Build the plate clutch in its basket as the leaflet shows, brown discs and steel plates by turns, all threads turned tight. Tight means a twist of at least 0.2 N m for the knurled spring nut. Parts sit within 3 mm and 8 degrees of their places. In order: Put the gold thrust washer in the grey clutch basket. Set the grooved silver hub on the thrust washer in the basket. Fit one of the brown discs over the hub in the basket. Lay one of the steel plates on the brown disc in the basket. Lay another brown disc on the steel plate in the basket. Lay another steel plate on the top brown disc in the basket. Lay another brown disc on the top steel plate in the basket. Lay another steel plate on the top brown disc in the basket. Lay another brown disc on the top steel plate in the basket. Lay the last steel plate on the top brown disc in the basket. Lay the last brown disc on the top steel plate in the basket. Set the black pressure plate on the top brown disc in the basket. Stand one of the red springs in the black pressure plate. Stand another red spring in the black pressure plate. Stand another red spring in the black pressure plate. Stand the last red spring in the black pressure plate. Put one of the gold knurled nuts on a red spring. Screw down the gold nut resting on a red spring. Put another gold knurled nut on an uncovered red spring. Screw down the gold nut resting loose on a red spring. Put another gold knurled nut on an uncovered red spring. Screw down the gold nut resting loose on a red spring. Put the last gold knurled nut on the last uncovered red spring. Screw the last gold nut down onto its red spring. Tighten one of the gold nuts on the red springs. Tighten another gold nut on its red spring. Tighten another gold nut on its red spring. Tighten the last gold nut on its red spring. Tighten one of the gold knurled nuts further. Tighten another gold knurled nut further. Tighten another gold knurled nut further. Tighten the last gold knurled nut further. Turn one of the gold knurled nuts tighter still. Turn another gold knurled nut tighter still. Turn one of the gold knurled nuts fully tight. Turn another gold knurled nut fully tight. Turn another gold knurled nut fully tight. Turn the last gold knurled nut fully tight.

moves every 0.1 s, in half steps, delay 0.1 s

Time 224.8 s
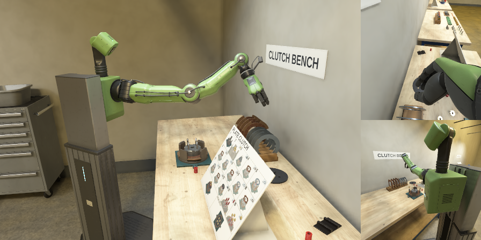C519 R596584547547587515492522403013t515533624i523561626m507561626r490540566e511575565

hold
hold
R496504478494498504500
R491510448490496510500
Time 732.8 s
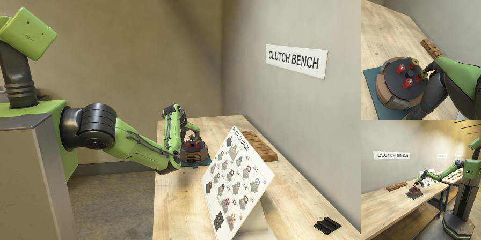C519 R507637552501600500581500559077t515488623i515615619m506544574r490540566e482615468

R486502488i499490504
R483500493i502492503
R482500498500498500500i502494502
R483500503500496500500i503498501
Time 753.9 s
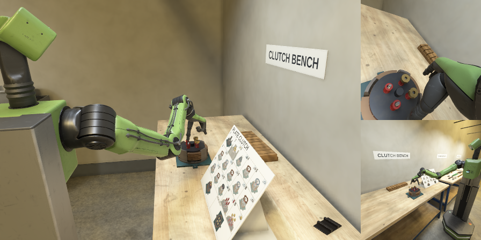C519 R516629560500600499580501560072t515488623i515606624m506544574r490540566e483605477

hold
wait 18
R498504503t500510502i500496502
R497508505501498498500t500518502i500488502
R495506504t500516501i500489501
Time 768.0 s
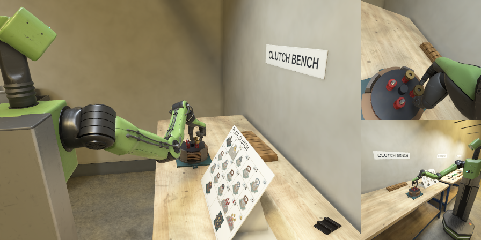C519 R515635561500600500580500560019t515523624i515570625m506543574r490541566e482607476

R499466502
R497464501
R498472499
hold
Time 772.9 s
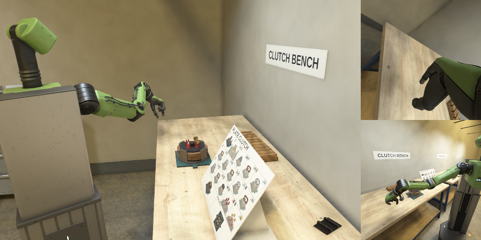C519 R463628654527593475559505580025t515519624i515574625m506543574r490541566e435596574

B541498441
B545498435
R501500502 B549497429
B553496424
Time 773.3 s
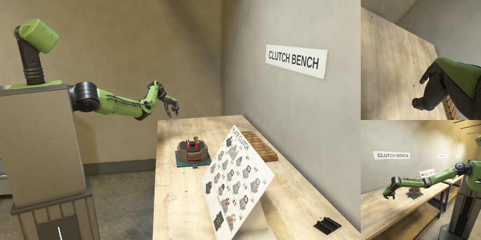C519 R486628652523593470572504569025t515519624i515574625m506543574r490541566e444596577

R504500499500502500500 B556496419
B559495417
B560495415
B562494414
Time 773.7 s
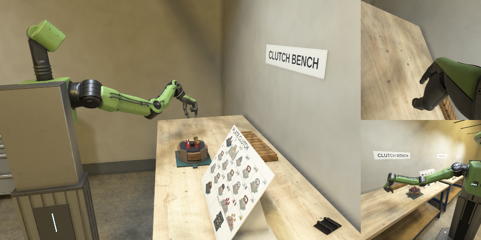C519 R516628642515593466587504550025t515519624i515574625m506543574r490541566e458595580

B563494413
B564494413
B563494415
B562494416
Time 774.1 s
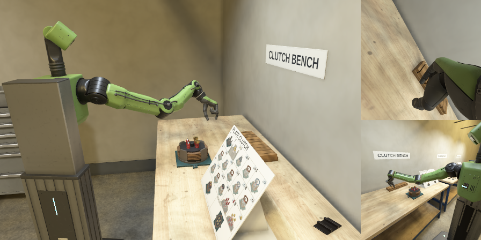C519 R545628625506593463596505526025t515519624i515574625m506543574r490541566e473595579

B561495418
B559495421
B556495424
B553495428
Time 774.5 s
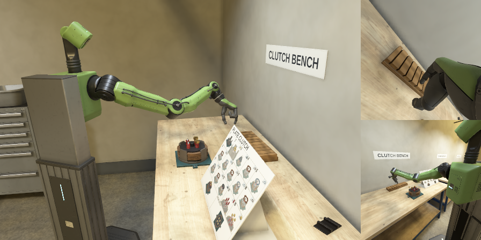C519 R568628602497593463600505502025t515519624i515574625m506543574r490541566e487595575

B550496434
R498500500 B547496439
B542497445
B537497451
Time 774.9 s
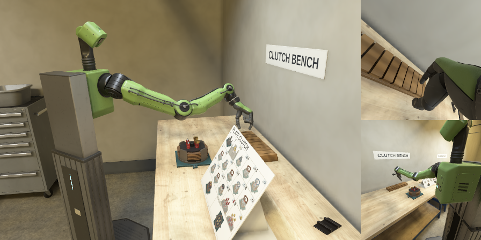C519 R583628579489593465598505482025t515519624i515574625m506543574r490541566e498595568

R498498500 B532498457
B527498464
R498498502500498500500 B522498473
B516499481
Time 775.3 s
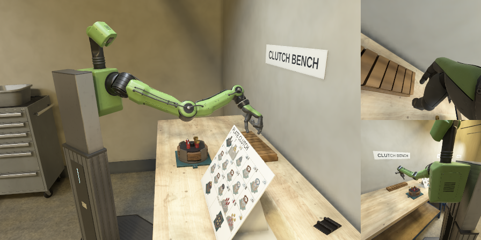C519 R589628564485593466595505470025t515519624i515574625m506543574r490541566e504595563

B510499489
R498498500
hold
hold
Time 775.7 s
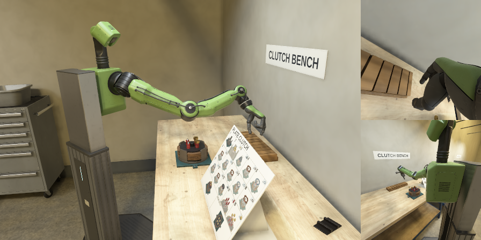C519 R591628562484593466595505469025t515519624i515574625m506543574r490541566e506595562

hold
hold
hold
hold
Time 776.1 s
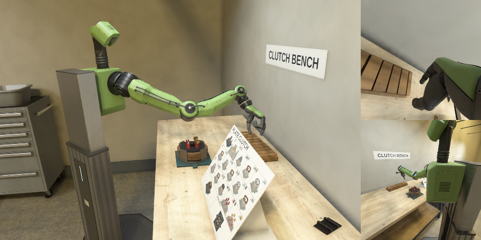C519 R591628561484593466595505469025t515519624i515574625m506543574r490541566e506595562

hold
hold
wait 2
R500508500e500510500
R500524500e500524500
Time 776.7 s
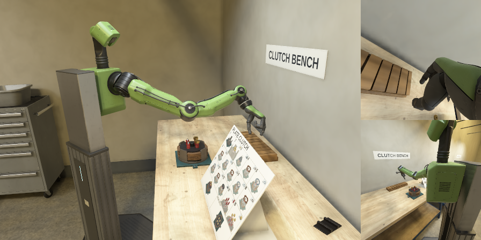C519 R591628561484593466595505468025t515519624i515574625m506543574r490541566e506595562

R500536500e500536500
R500536500e500536500
R500522500e500524500
hold
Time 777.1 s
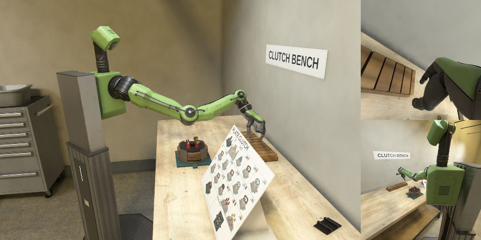C519 R591634561484593466595505468025t515519624i515574625m506543574r490541566e506602562

hold
hold
hold
hold
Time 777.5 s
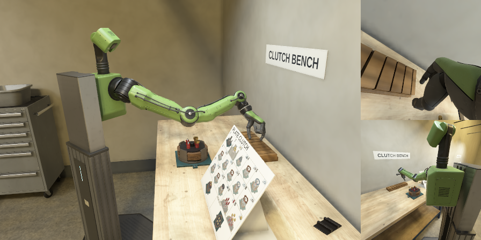C519 R591635561484593466595505468025t515519624i515574625m506543574r490541566e506603562

R497506476494502501500
R493508448489502505500
R491512420483502506500
R487514403479504507500
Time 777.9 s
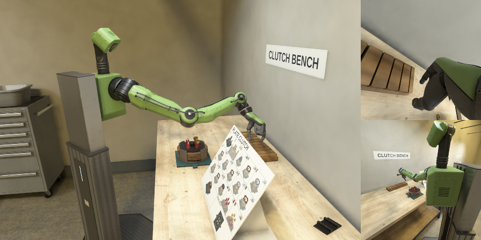C519 R590636556483591463594505467025t515519624i515574625m506543574r490541566e506603560

R485516395477504507500
R484514393475502510500
R482516391475502508500
R482516391475502506500
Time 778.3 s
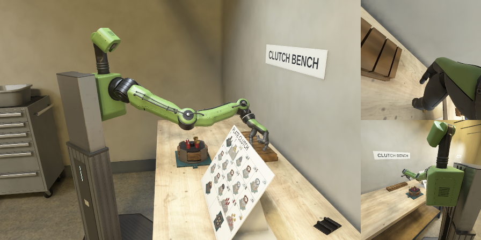C519 R587639534477583449593505465025t515519624i515574625m506543574r490541566e504602550

R482518391477502505500
R482518393477500505500
R482518393479500505500
R482516393480500504500
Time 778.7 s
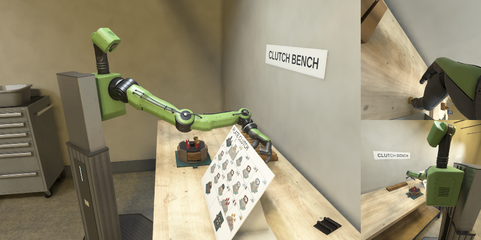C519 R583642510473572436593502463025t515519624i515574625m506543574r490541566e501601541

R483514395484500503500
R486516407488500503500
R491530441494496501500
R495548477500492498500
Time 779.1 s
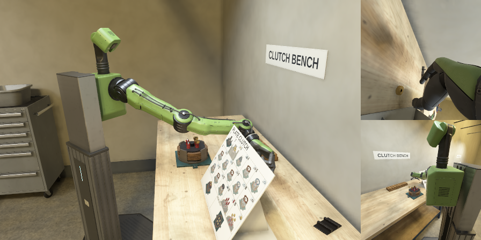C519 R580645489471563428593501463025t515519624i515574625m506543574r490541566e499599536

R497552497502490498500
R498544500502492498500
R498526500
R498510500500498500500
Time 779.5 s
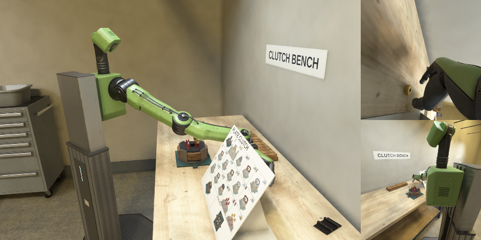C519 R579655485476564427595500468025t515519624i515574625m506543574r490541566e497603536

hold
hold
R499508496500498500500
R498518490500496500500
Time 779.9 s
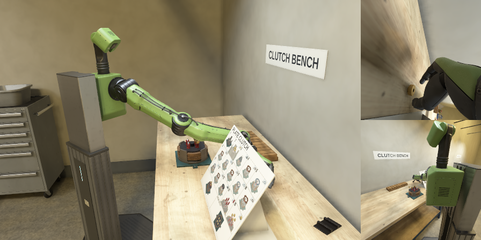C519 R579656485476564427595500469025t515519624i515574625m506543574r490541566e497603536

R498524490502494500500
R497524497502494500500
R498516500500494500500
hold
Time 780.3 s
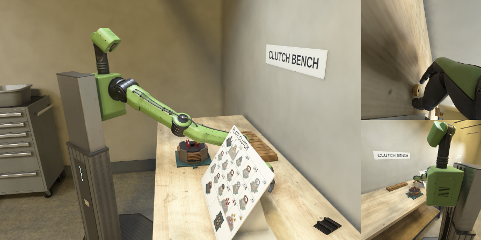C519 R579660484479564427596500473025t515519624i515574625m506543574r490541566e496604536

R500502500
Rt501505500i500495500
hold
Rt501505500i500494500
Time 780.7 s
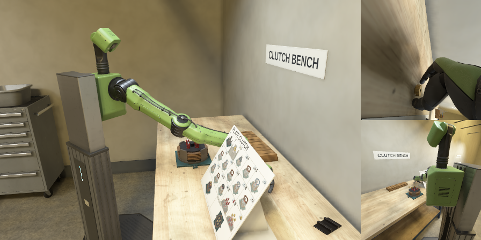C519 R579661484480564426597500474024t514520624i515574625m506543574r490541566e496605536

Rt501504500i501494500
Rt501504500i501493500
Rt501504500i501493499
Rt501504500i501492499
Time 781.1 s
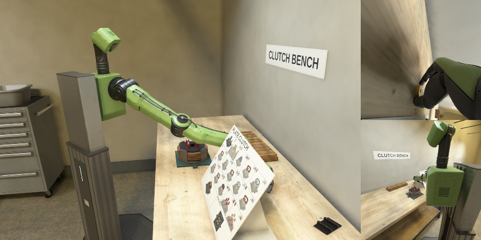C519 R579661484480564426597500474017t514525624i515569626m506543574r490541566e496605536

Rt501504500i501493500
Rt501504500
Rt501500500i501493500
Rt501504499i501494498
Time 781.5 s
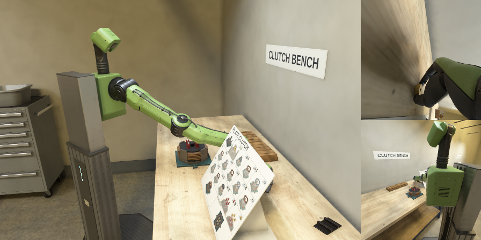C519 R579661484480564426597500474011t514528625i515564626m506543574r490541566e496605536

Rt501508498i502490497m500500497r500500498
Rt501513497i502488496r500500497
Rm500500497
Rt501512497i502487496m500500497r500500497
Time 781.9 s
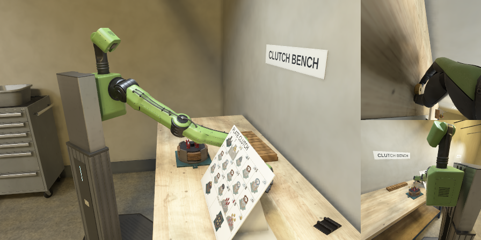C519 R579661484480564426597500474009t515529624i515562626m506543572r490541564e496605536

Rm500500497r500500497
Rm500500497
R500500500500500500500m500500497r500501497 B500500500
hold
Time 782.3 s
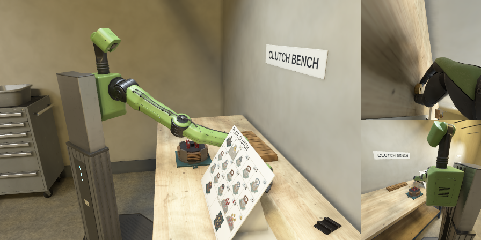C519 R579661484480564426597500474009t515529624i515562626m506544569r490541560e496605536

Rm500500497r500501497
hold
Rt501510498i502489497m500500498
Rt501504499i501495499m500500501
Rt500499500i500501500r500500501
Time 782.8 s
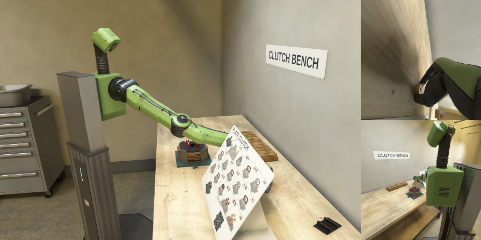C519 R579661484480564426597500474009t515529624i515562626m506544565r490542557e496605536

Rt500498500i500502500
Rt500498500i500503500
Rt500497500i500504500
Rt500494500i499509500m500500502r500499503
Rt500496500i499510500m500498504r500499505
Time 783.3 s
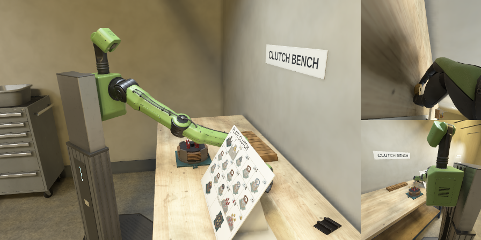C519 R579661484480564426597500474014t515526624i515564626m507544566r490542558e496605536

Rt501499500i500508499m500498504r500499506
Ri500501499m500499504r500499505
Ri500498500m500501504
R500502502r500500502
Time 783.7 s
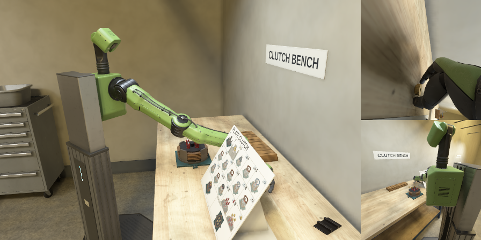C519 R579661484480564426597500474021t514522624i515574625m507542571r490540564e496605536

R499504504i500498500
R500504508
R500504508500498500500
R501504506t503501500
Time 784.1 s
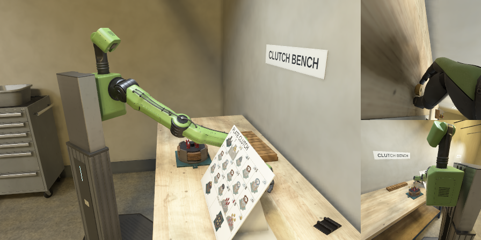C519 R579661484480564426597500474020t514523624i515572625m507543574r490540566e496605536

Ri501499500
Rt503503500i501498500
Rt502505500i501496500
Ri500496500
Rt501505500i500495500
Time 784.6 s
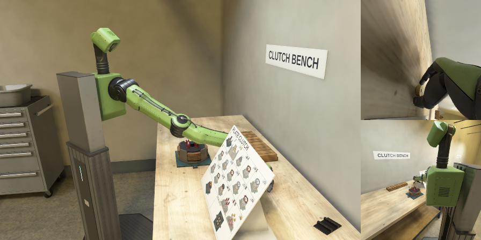C519 R579661485481564426597500475018t514524624i515571625m507543574r490540566e496605536

Rt501505500i500495500
Rt502505500i501494500
Rt502505500i501493500
Rt501505500i501493500
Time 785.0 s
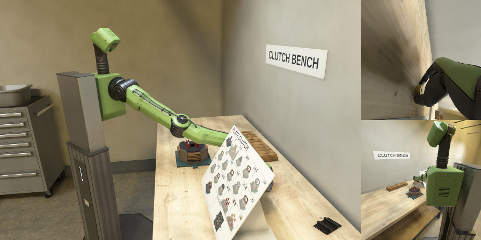C519 R579661485481564426597500475012t514529625i514568626m507543574r490540566e496605536

Rt502503499i501495499
Rt502507498i502491497m500501499r500500499
Rt502511497i502487496m500500497r500500497
Rt502512496i502486496
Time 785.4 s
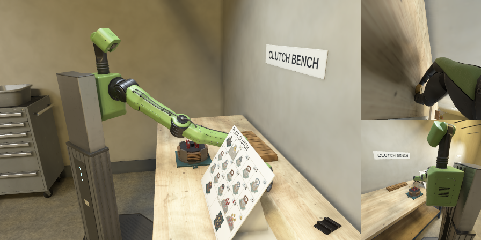C519 R579661485481564426597499475010t514530625i515567626m507543574r490540566e496605536

Rm500500497r500500497
Rt502512497m500500497r500500497
Rm500500497
Rm500500497r500500497
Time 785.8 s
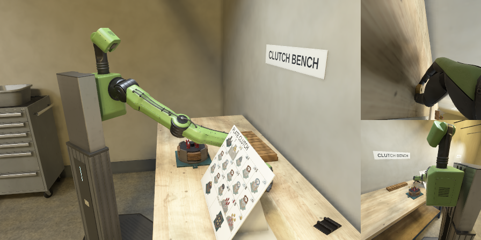C519 R579661485481564426597499475009t514531624i515566626m507544570r490541562e496605536

hold
R498502500m500500497r500501497
R500488500500506502500
R502468502500510502500m500500497r500501498
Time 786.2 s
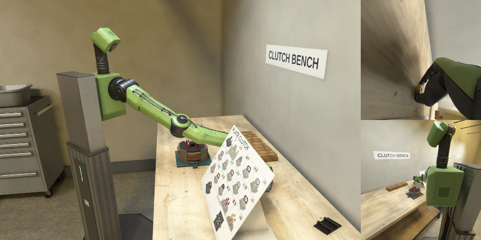C519 R579661485481564426597499475009t514531624i515566626m507544566r490541558e496605536

R515458521496500501500t501508498i502490498m500501498r500501498
R529460547492484500500t500505499i501493499r500501499
R542468569489464498500m500501501r500500501
R549472581487448497500m500500502r500500502
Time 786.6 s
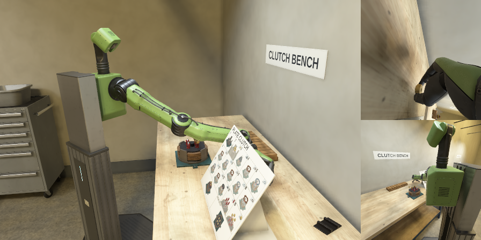C519 R582654490482562424597500477010t515530624i515566626m507544563r490542556e496604535

R550476587485440495500t500507498i501493498m499500503r500500502
R546478586487434495500t500508498i501492498
R539482585489432494500t500509497i501491497m499500500
R533486585489432496500t501510497i502489497m500500498r500500499
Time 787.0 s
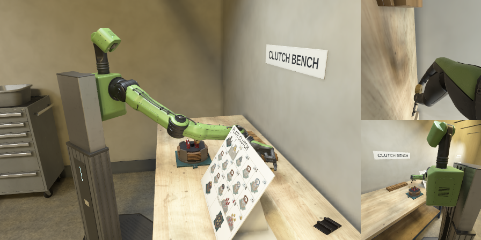C519 R594648507517554417598496518010t514530624i515566626m506544566r490542558e492603528

R525488585491432498500t501511497i502488497
R519490586492432500500t501512497i502487497m500501498r500501498
R509492586492432502500
R501492586493432504500
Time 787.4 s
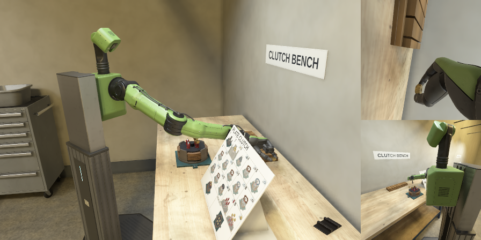C519 R601645525555548432578498562010t514530624i516565626m506545564r490543557e490597522

R490494584493432506500
R482494584493432508500
R471494580492432508500
R460492580492432510500
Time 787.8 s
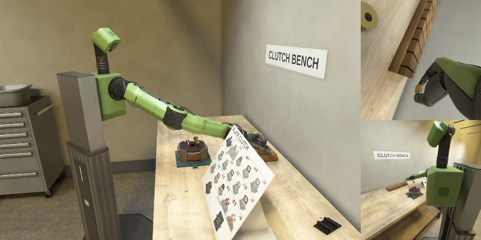C519 R601644544580547462540505591010t514530624i516565626m506545563r490543556e491588519

R450494579492432512500
R441492577493432514500
R432492572493432514500
R426492572491434514500
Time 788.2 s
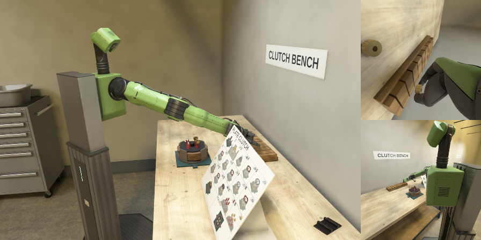C519 R591644563585552501492512599010t514530624i516565626m506545563r490543556e493579519

R421494567493436514500
R416492566493438514500
R413494560494442511500
R411496559494444511500
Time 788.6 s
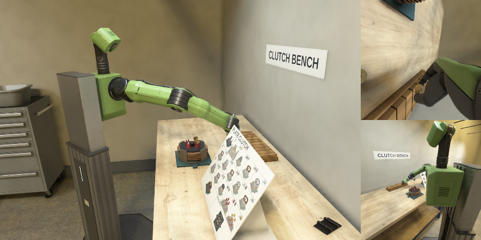C519 R574643579571561534448514584010t514530624i516565626m506545563r490543556e497569523

R408498555496446511500
R409500553498448511500
R408502549500450508500
R406502545502452508500
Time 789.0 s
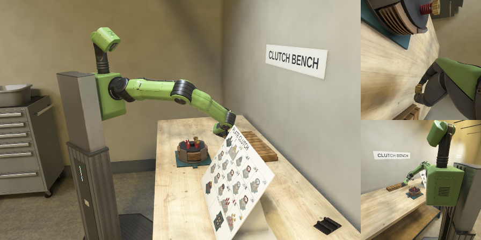C519 R555644591549567556419511557010t514530624i516565626m506545563r490543556e501563528

R401502542504456507500
R400502540506458507500
R401502534506460507500t501511497i501489496
R406500529506464507500t501512497i501487496
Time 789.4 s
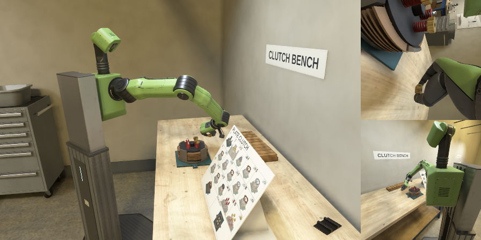C519 R533645601525567570404506528010t514530624i516565626m506545563r490543556e504559533

R423500521505472505500t501510498i501489497
R442498515505480505500t501511497i502488497
R467498507503488503500t501511497i501490497
Rt501507498i501493498
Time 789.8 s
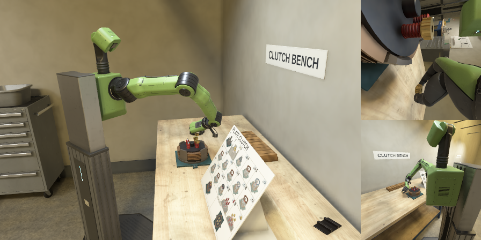C519 R516645607507565576400501508010t514530624i515565626m506545563r490543556e505557537

Rt501505499i501494499m500499501r500499501
Rm500499502r500499502
Rt500506499m500499503
R500496500r500499502
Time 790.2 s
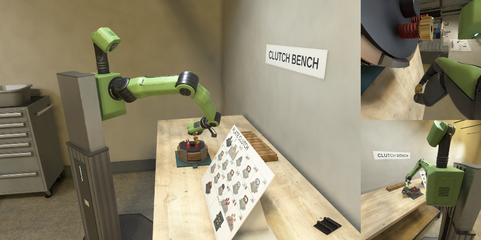C519 R515645607505565576400501506011t515530624i515566626m506544564r490542557e505556537

R500488500e500490500
R500476500e500478500
R498466500e500466500
R498458500e500460500
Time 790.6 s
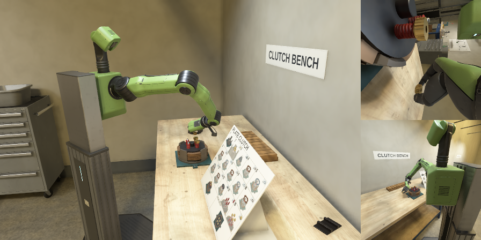C519 R515642607504565576400500506010t515530625i515566626m506544566r490541559e505554537

R498448500e500454500
R500440500e500452500
R500444498e500452500
R498450498500500498500e500454500
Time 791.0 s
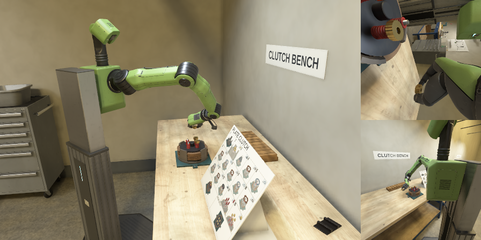C519 R515632607504564576400500505010t515530625i515566626m506544566r490541559e505545537

R496452499e500454500
R498452498e500454500
R498452498e500454500
R498452498e500454500
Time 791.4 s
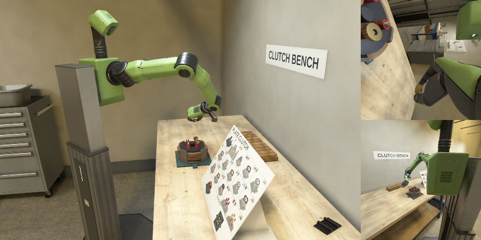C519 R515622607503564577400500505010t515530625i515566626m506544566r490541559e505535538

R498452498e500454500
R498448498e500454500
R498450498e500454500
R498452498e500454500
